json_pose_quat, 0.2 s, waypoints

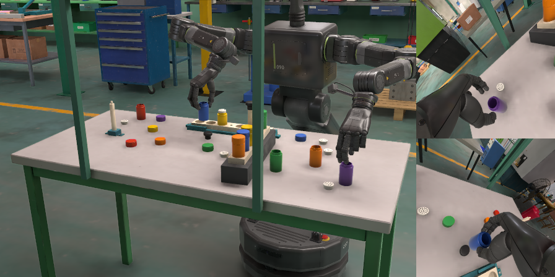R 524 -132 134, 1 0 -100, 90 -44 1, 32, tips 15 22 124, 23 70 125, 7 69 125, -10 43 56, -22 42 51. L 622 459 92, 0 0 -100, -100 -4 0, 54, tips 15 -13 124, 24 -81 126, 6 -81 125, -10 -40 66, -21 -39 59. Base. Camera 1934 921 632, -76 -56 -34, -58 81 -3
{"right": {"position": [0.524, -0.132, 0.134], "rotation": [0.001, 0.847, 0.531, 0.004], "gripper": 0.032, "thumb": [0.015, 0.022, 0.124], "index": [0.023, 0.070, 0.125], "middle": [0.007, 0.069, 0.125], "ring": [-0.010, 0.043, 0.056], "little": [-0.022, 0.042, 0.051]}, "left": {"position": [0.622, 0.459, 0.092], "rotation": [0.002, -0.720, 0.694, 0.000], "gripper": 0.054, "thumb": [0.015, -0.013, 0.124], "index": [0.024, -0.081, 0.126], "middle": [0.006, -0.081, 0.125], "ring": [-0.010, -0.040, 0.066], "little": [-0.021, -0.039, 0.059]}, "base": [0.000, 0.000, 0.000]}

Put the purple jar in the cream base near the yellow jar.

{"right": {"position": [0.485, -0.157, 0.128], "rotation": [0.000, 0.852, 0.523, -0.001], "gripper": 0.017, "thumb": [0.016, 0.037, 0.121], "index": [0.023, 0.063, 0.124], "middle": [0.006, 0.062, 0.123], "little": [-0.021, 0.041, 0.051]}, "left": {"position": [0.621, 0.459, 0.092], "index": [0.024, -0.082, 0.126], "middle": [0.006, -0.082, 0.125], "little": [-0.021, -0.039, 0.060]}}
